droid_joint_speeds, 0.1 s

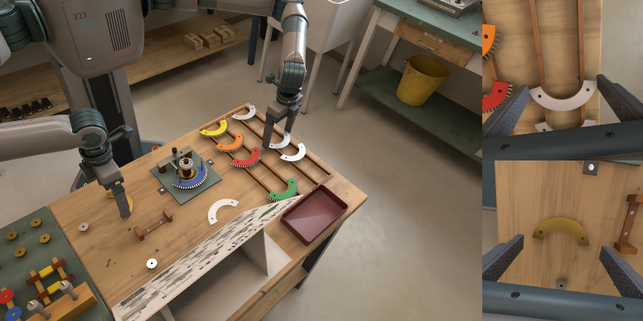R joints 90 48 -99 123 -95 83 -13, 500 -220 54, 0 0 -100, 100 -2 0, 128. L joints 87 54 -98 102 -94 80 -127, 595 344 24, 0 0 -100, -8 100 0, 113. Torso joints 648. Base. Camera 1067 -339 821, -44 48 -76, 66 75 9

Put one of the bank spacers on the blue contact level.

[0.00, 0.00, 0.00, 0.00, 0.00, 0.00, 0.00, 0.00, 0.14, -0.01, 0.08, 0.07, 0.12, 0.17, 0.06, 0.16, 0.000, 0.000, 0.000, 0.00]
